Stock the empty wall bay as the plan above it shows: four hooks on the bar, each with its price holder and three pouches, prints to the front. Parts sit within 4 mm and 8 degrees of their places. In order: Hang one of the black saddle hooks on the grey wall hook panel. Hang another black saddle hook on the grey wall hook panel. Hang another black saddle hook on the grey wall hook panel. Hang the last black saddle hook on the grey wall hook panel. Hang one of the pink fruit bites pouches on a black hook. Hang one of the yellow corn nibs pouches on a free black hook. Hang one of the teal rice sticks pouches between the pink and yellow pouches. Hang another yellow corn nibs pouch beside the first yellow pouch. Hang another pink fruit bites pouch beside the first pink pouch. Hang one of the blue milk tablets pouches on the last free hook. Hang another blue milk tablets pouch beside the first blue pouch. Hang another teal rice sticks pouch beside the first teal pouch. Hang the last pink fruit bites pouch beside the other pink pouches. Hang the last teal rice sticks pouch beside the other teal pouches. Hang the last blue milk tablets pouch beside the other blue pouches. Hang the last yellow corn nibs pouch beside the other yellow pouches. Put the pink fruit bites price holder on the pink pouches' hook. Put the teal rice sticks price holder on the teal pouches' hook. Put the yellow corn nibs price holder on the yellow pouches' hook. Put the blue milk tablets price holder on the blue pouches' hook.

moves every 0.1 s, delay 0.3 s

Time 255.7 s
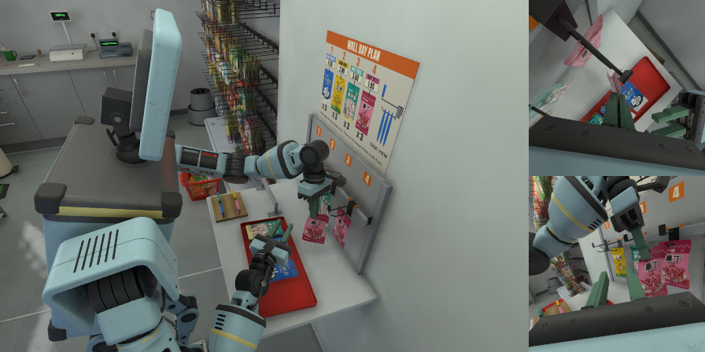C536 R517664406545487588589500455030e465689288 L541667414506597476432486428002e475647456

hold
hold
hold
R498497498497500502514 L498500500501504500500
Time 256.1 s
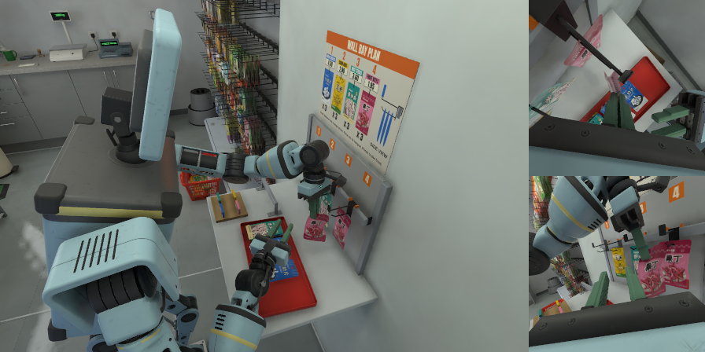C536 R517664406545487588589500455030e465689288 L541667414506597476432486428002e475647456

R496494496494499503500 L496500501501508499500
R493491494491499505500 L493499501502514498500
R491490493489499506500 L490500502502521498500
R493492496491499504500 L488499502503527497500e500495513
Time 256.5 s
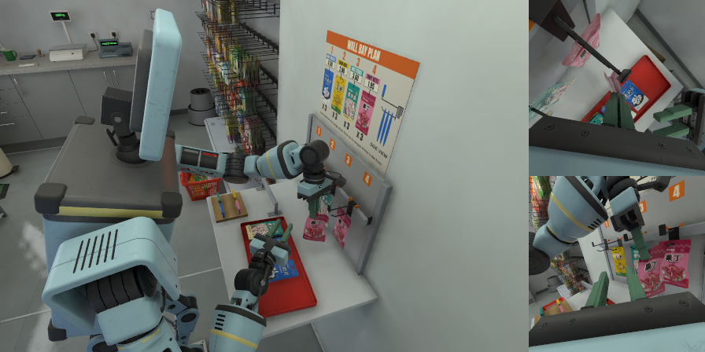C536 R517663406545491589589500455038e466688287 L540667414505597477429487431002e476647456

R497496500494499502500 L486498503503530497500e500487521
R500499503 L486497504502531497500e500481525
R502499505 L487495505502532498500e500476524
R502501504500500501500 L487496506502532498500e500475522
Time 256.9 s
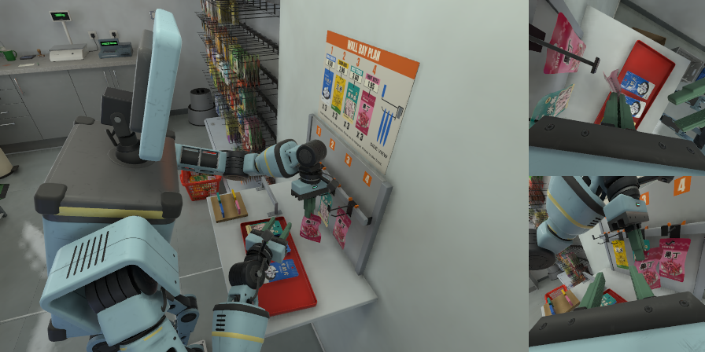C536 R514660404544506590590500456044e476679281 L536666415502598479409493458002e475646459

R502500503 L489494506501532498500e500473520
L489494507500532499500e499471518
L490494508500531499500e499474514
L491491509500531499500e498476512
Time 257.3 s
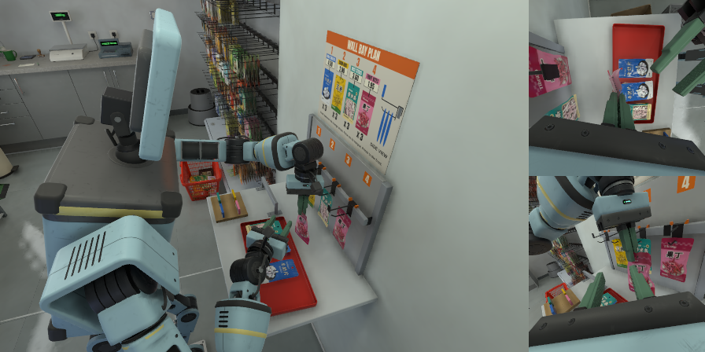C536 R514659405543507590590500456044e478678283 L531665416497598483400497499002e475637470

L491492509500531499500e498482508
L493492508499529499500e498483507
L494492508499525500500e498485505
L496496506500517501500e499493503
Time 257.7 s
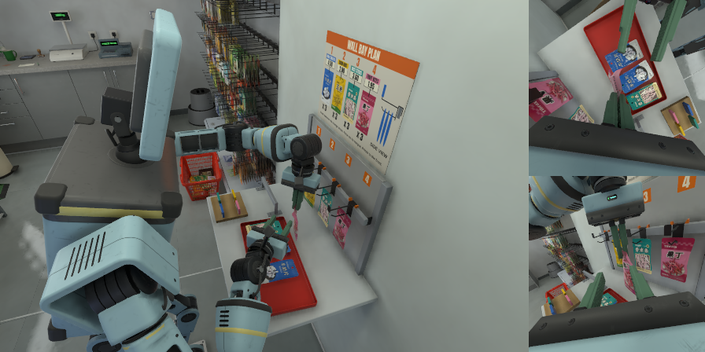C536 R514660406543507590590500456044e479678283 L526662420491599486413499550002e474626476

L498496504500511500500
hold
L500498500500502500500
hold
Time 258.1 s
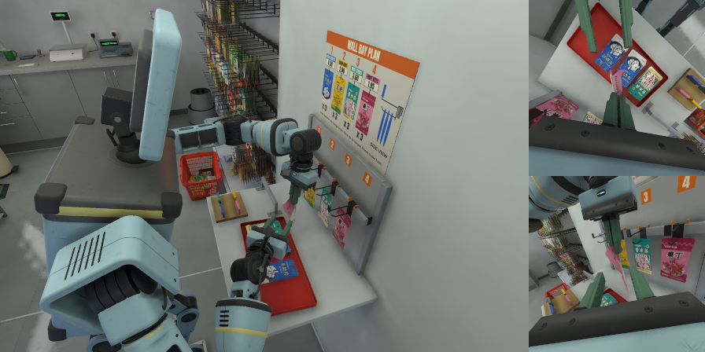C536 R514660406543507590590500456044e479678283 L523659423487598489433500574002e474620478

hold
hold
hold
hold
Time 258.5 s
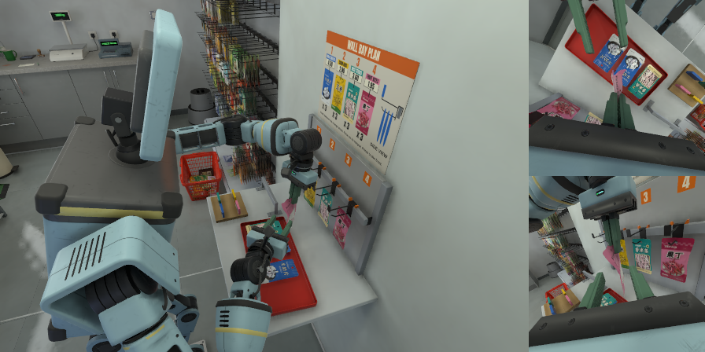C536 R514659406543507590590500456044e479678283 L523659423486598489436500577002e474620478

hold
hold
hold
hold
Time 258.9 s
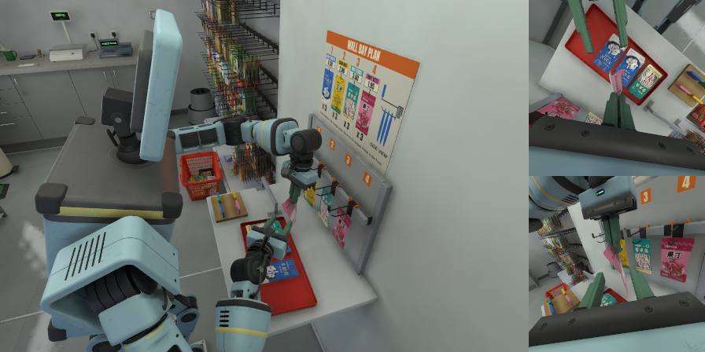C536 R514659406543507590590500456044e479678283 L523659423486598489436500577002e474620478

hold
hold
hold
hold
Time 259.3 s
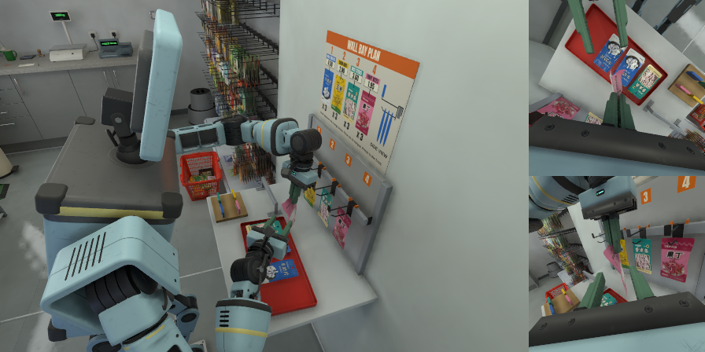C536 R514659406543507590590500456044e479678283 L523659423486598489436500577002e474620478

R501500504500500500492
R502500508
R504500514
R505501517
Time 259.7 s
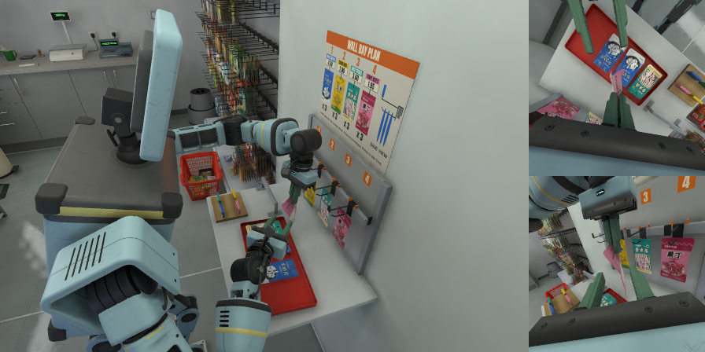C536 R515659406543507590590500456042e479678283 L523659423486598489436500577002e474620478

R506501517
R506501515
R506500514
R505500512
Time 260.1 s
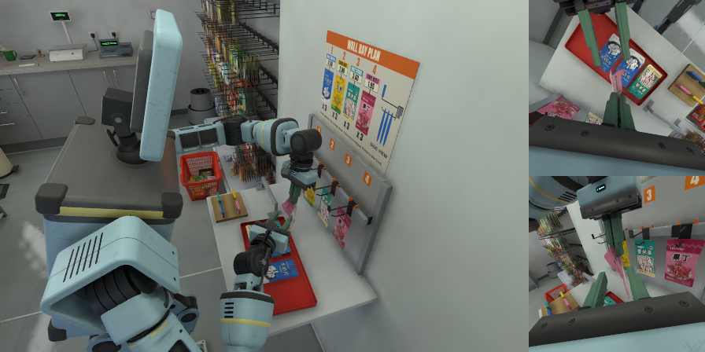C536 R516660412543507590590500457036e481680289 L523659423486598489436500577002e474620478

R504500509
R503501506
hold
R501500501
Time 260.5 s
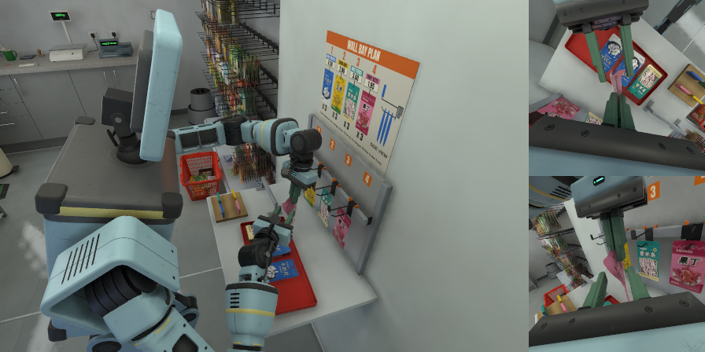C536 R518660417543507590590500456036e484682295 L523659423486598489436500577002e474620478

R500499500500500500471
hold
hold
hold
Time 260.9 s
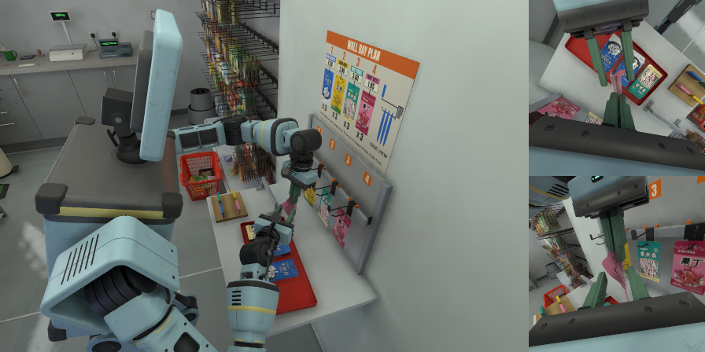C536 R519660419543507590590500457036e485682297 L523659423486598489436500577002e474620478

hold
hold
R500500500500500500495
hold
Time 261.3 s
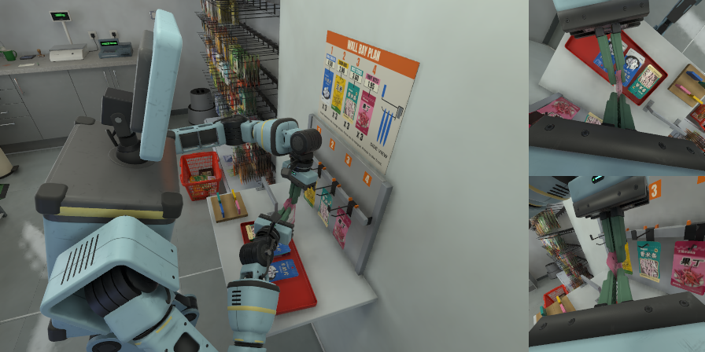C536 R519660419543507590590500457004e485682297 L523659423486598489436500577002e474620478

hold
hold
hold
hold
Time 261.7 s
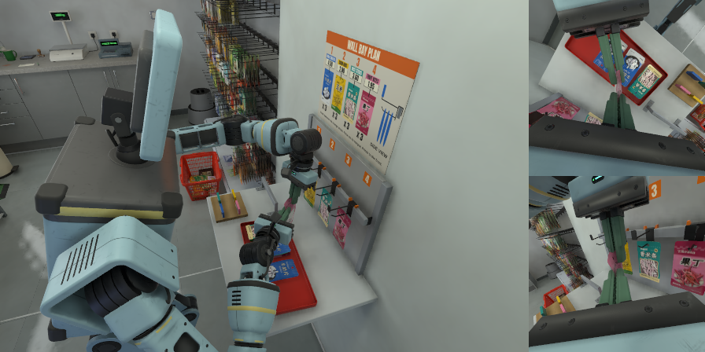C536 R519660419543507590590500457002e485682297 L523659423486598489436500577002e474620478

hold
hold
L500500500500500500534
hold
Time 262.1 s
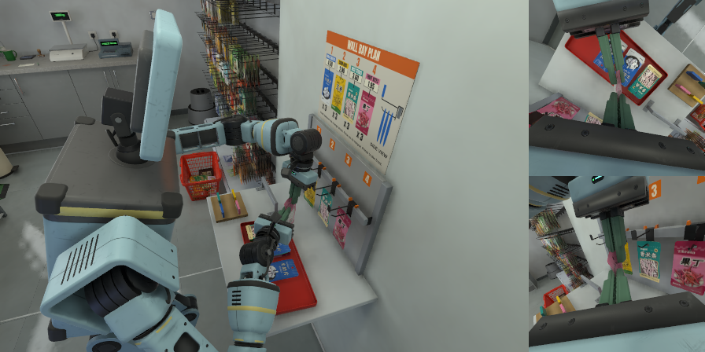C536 R519660419543507590590500456002e485682297 L523659423486598489436500577002e474620478

hold
hold
hold
hold
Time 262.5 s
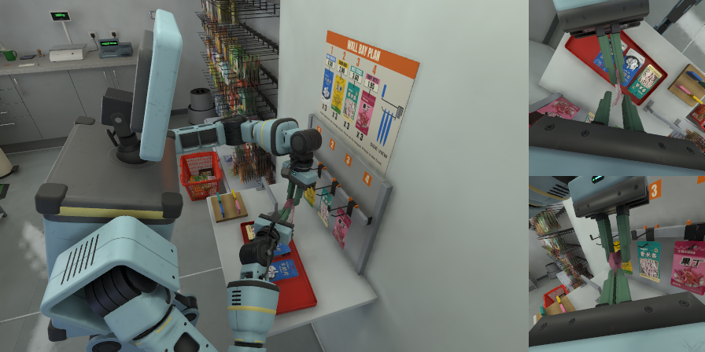C536 R519660419543507590590500457002e485682297 L523659423486598489436499577027e474620478

hold
hold
hold
hold
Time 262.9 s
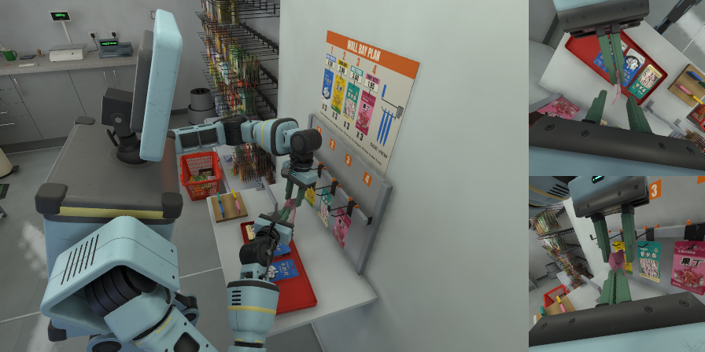C536 R519660419543507590590500457002e485682297 L523659423486598489436500577036e474620478

L500500500500500500484
hold
hold
hold
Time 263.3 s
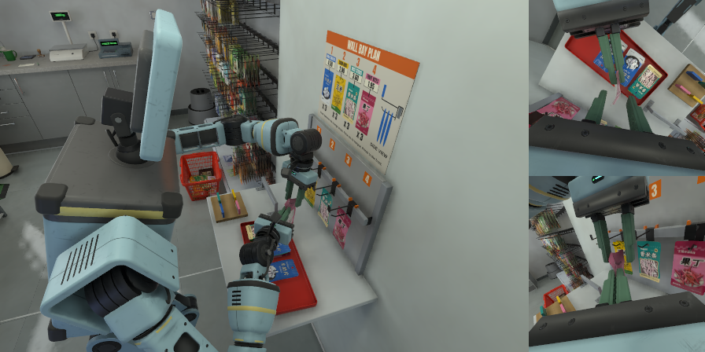C536 R519660419543507590590500457002e485682297 L523659423486598489436500577036e474620478

hold
hold
L500500500500500500488
hold
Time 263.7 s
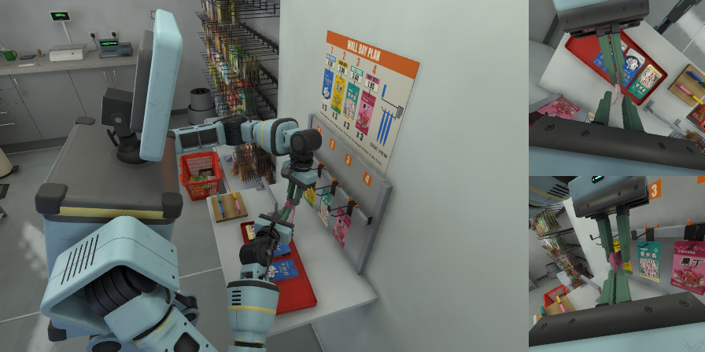C536 R519660419543507590590500457002e485682297 L523659423486598489436500577020e474620478

hold
L500500500500500500497
hold
L500500500500500500506
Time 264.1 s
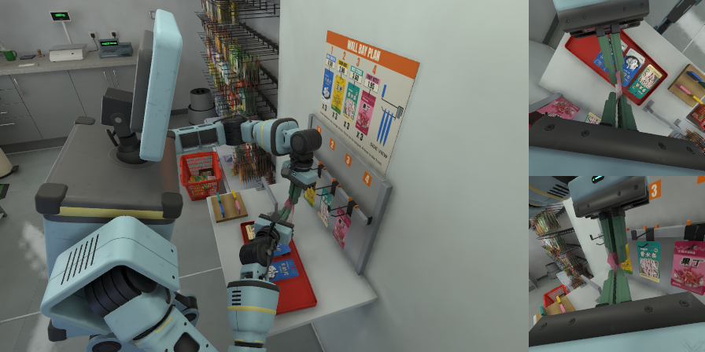C536 R519660419543507590590500457002e485682297 L523659423486598489436500577006e474620478

hold
R500500500
L500500500500500500495
hold
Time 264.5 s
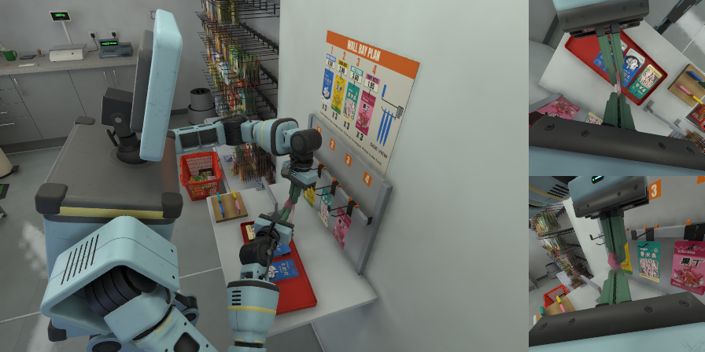C536 R519660419543507590590500456002e485682297 L523659423486598489436499577002e474620478

hold
hold
hold
L500500500500497500500
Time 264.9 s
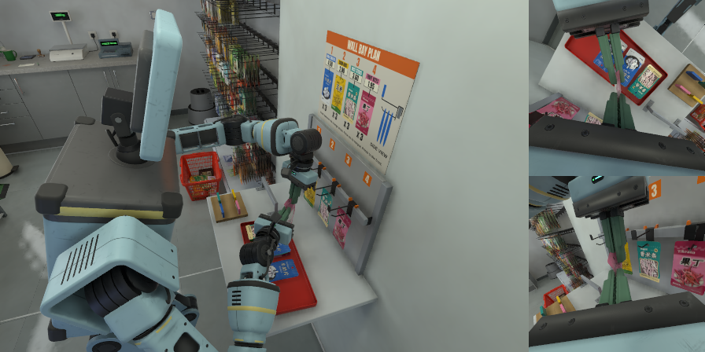C536 R519660419543507590590500457002e485682297 L523659423486598489436499577002e474620478

L500500500500494500500
L499500500501489501500
L499500501502484502500
L499500501503482502500
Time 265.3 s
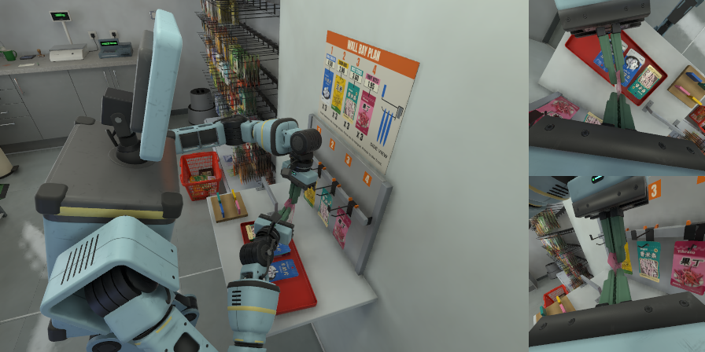C536 R519660419543507590590500457002e485682297 L523659423486598489434499575002e474620478

L499500501503481502500
L498500501502481502500
L498500501502481502500
L499500501502481502500
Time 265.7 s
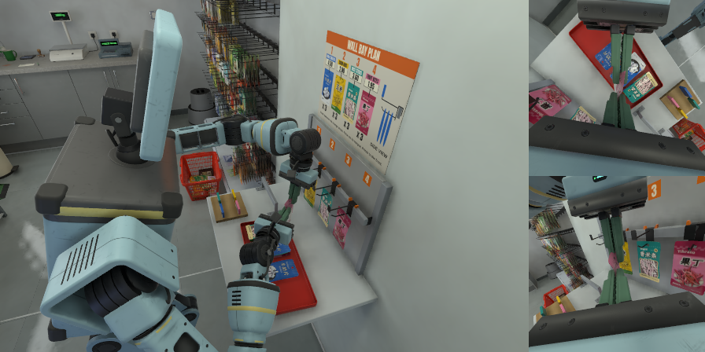C536 R519660419543507590590500456002e485682297 L523659424486598489420496560002e474620479

L499500500502482502500
L498500500502482502500e499496502
L498500500503481502500
L499499500503481502500
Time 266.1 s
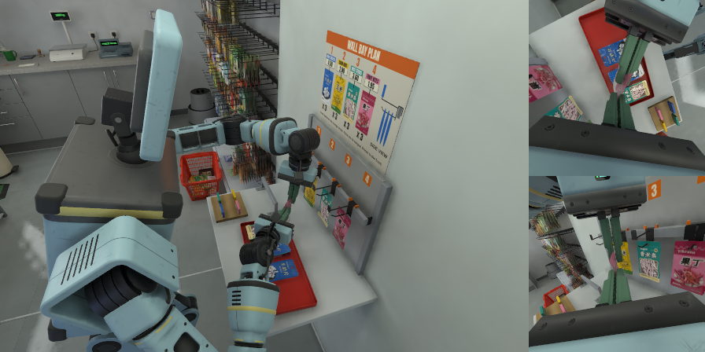C536 R519660419543507590590500456002e485682297 L522659424487598489406491532002e473620480

L499500500502481502500
L499500500502482502500
L498500500502482502500
L498500500502481502500e499493502
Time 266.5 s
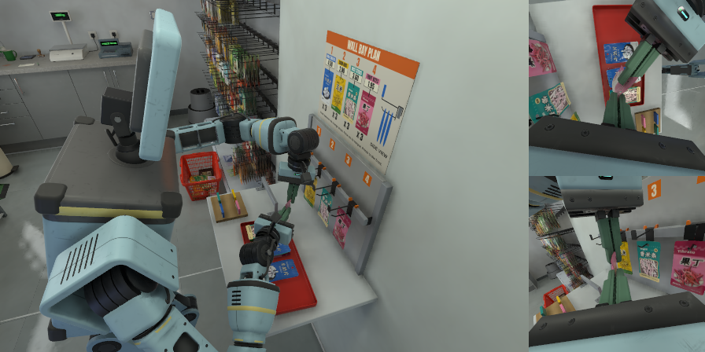C536 R519660419543507590590500456002e485681297 L521658424486598489401487504002e473619480

L499500500502482502500e498487503
L499499500502485501500
L499500500502489501500
L500500500501494501500
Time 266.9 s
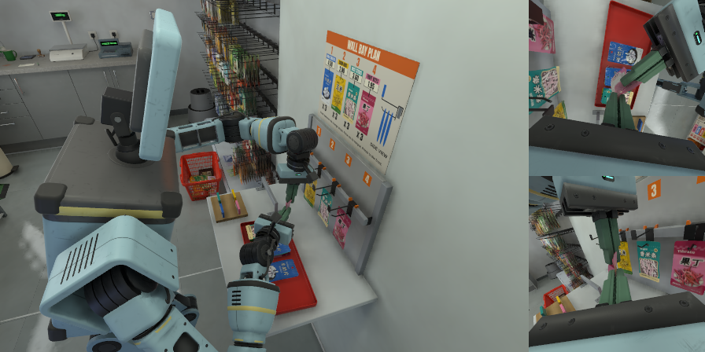C536 R519660419543507590590500456002e485681297 L521658424486598489404484476002e472618481

hold
L500500499499503500500
L501500500499506499500
L501500500499511498500
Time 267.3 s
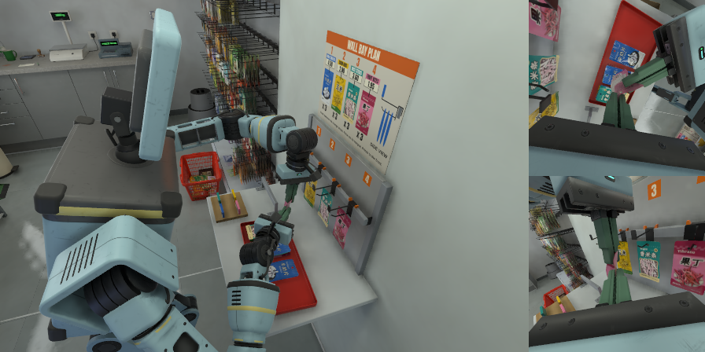C536 R519660419543507590590500456002e485681297 L520658424486598489409483463002e472616482

L501500500498515498500
L502500500498517498500
L502500500498518498500
L501500500497518498500
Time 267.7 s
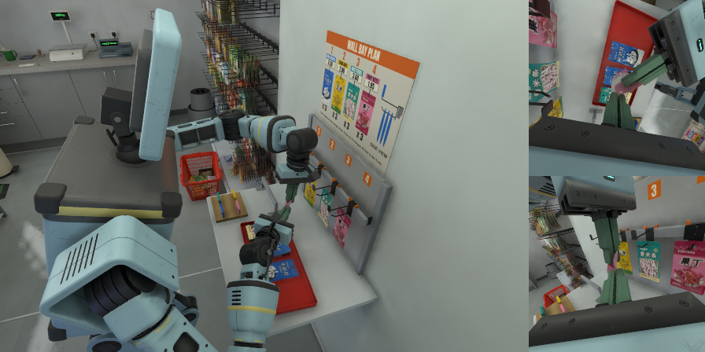C536 R519660419543507590590500456002e485681297 L521658424487599489404484475002e472616481

L501501500497518498500
L502501500498518498500e501498499
L502500499498518498500
L502500499498518498500
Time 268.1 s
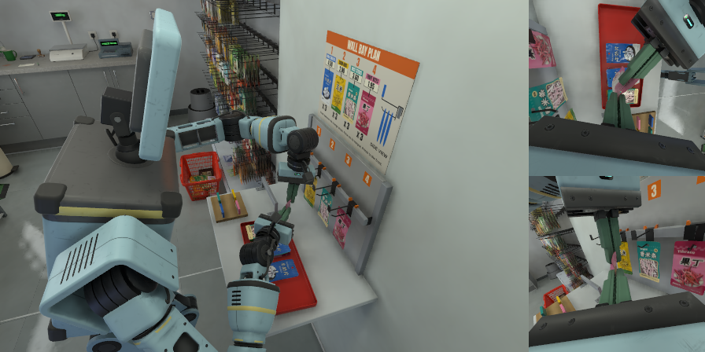C536 R519660419543507590590500456002e485681297 L521658424487598489401487502002e472617481

L502499499497518498500
L501500499497518498500
L501501499498518498500
L501501499499514498500
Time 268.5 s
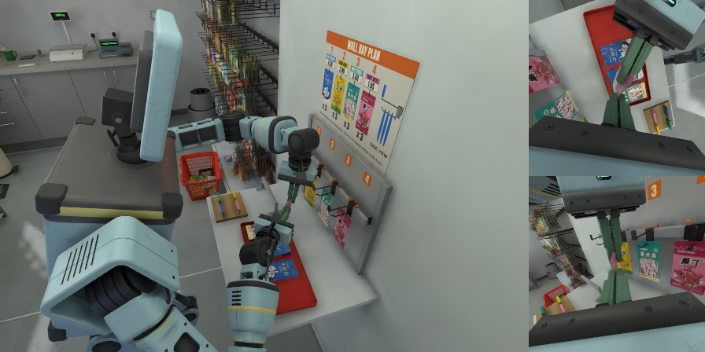C536 R519660419543507590590500456002e485682297 L522658424487599489404490526002e473617481

L501500500499510499528
hold
L500500500499502500500
hold
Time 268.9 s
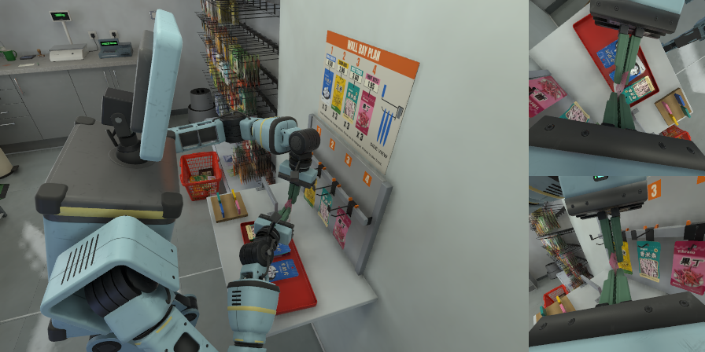C536 R519660419543507590590500456002e485682297 L523659424487599489414494551002e473618480

hold
hold
hold
hold
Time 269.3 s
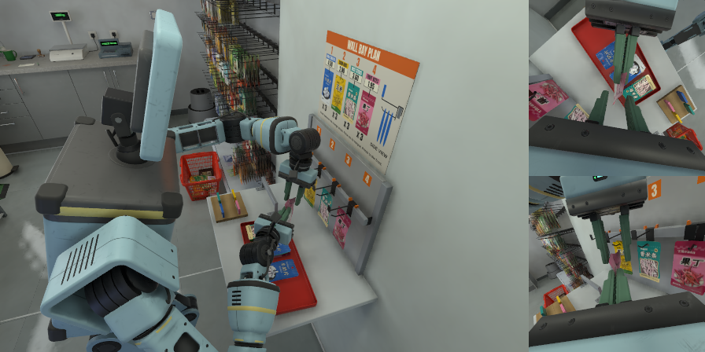C536 R519660419543507590590500457002e485682297 L523659424487598489416495554030e473618480

hold
hold
L501499501502500499490
L501498502504500497500
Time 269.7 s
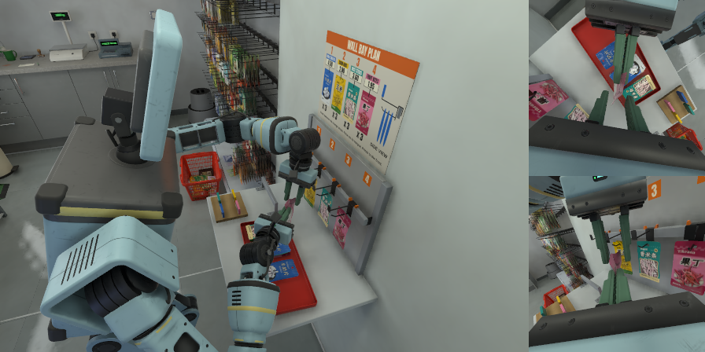C536 R519660419543507590590500457002e485682297 L523659424487598489416495554030e473618480

L500498502505500497500
L500498502505500497488
hold
hold
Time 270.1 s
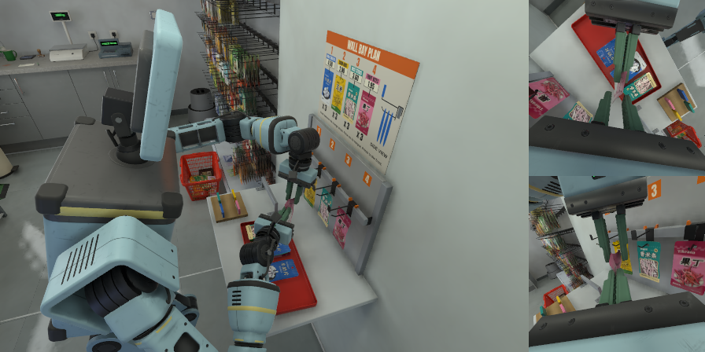C536 R519660419543507590590500457002e485682297 L523658424489599492416495553020e473617480

hold
L500500500500500500494
hold
hold
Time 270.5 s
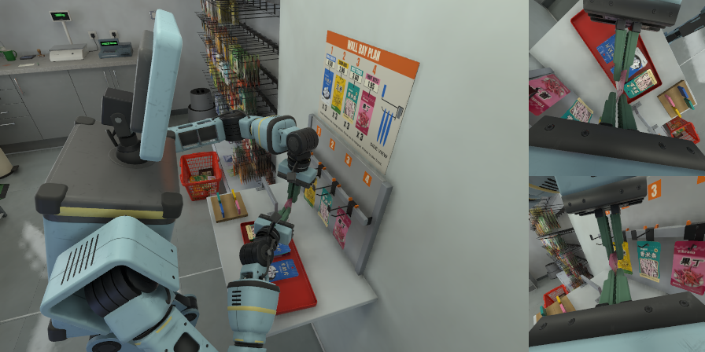C536 R519660419543507590590500457002e485682297 L523658425491600496415495553006e473616479

hold
R500500500500501500500 L500500500501499500500
R500500500500505499500e489511509 L500500501501493501500
R499500501499508499500 L499500501502487501500
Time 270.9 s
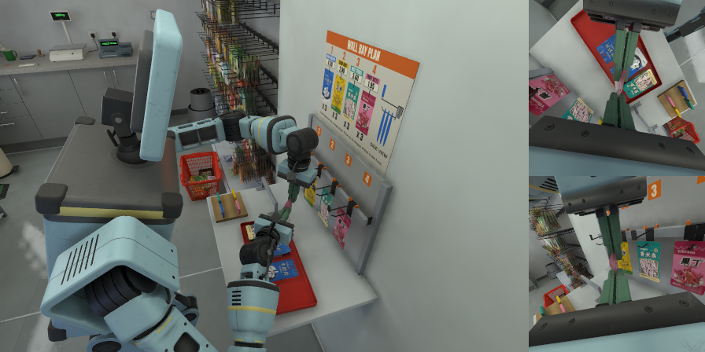C536 R519660419543507590590500456002e485682297 L523658425491600496415495553002e473616479

R498501501498510499500 L497500501502485502500
R499500501498511499500 L497500501502484502500
R500500500499511499500 L498500501502484502500
R500500501499510498500 L498500501502484502500e499496501
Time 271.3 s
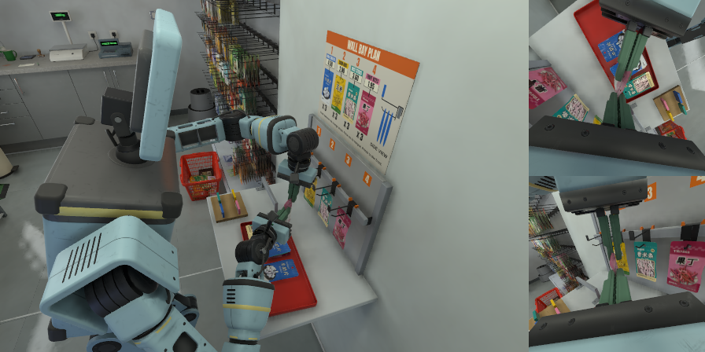C536 R519660419551508586586499449002e482685300 L523658425490599497410492542002e473615479

R499500501499510498500 L498499500502484501500
R498500501499510499500 L498499501502484501500
R498500501498510499500 L498500500502484502500
R499500501498510499500e483510523 L498500500502484502500e499493500
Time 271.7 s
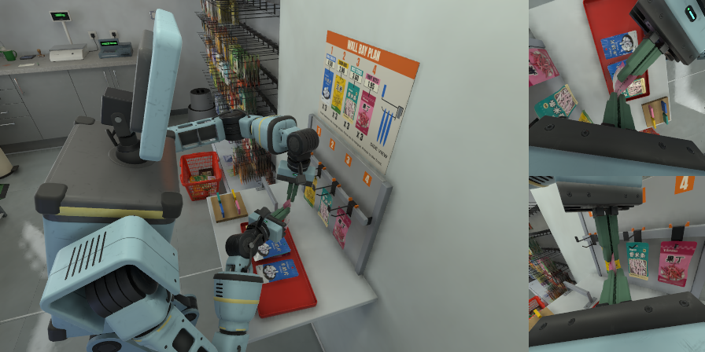C536 R519660419564508577577496437002e475692308 L522658425488599497402489519002e473615479

R500500501499511499500 L498500500502484502500e498487501
R499500501499510499500 L498499500502485501500
R499500501499506499500 L499500500501490501500
R500500500500501499500
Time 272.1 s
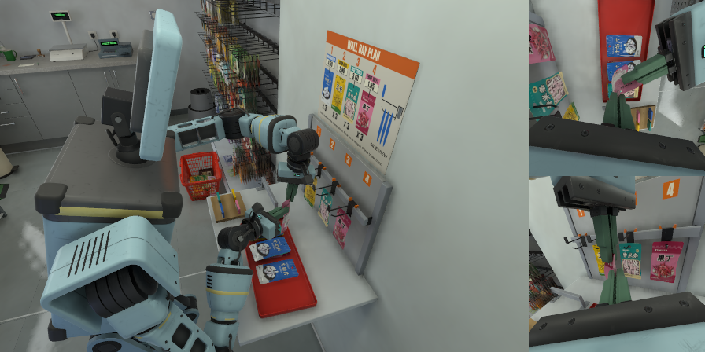C536 R519660419575509566566494426002e468696317 L521657425486599498401486495002e473613479

R501501500501494500500 L500500500
R501500499502487502500
R501499498502484502500
R501500498502484502500
